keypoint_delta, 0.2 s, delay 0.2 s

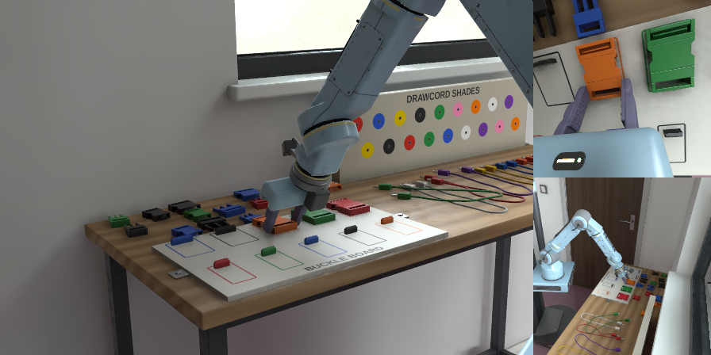R 36 334 1057, -27 87 41, 83 0 55, 46. Base. Camera 1160, -1 24 97, 100 3 0

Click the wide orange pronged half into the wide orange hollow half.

R502500496509500506492500495 B500500500
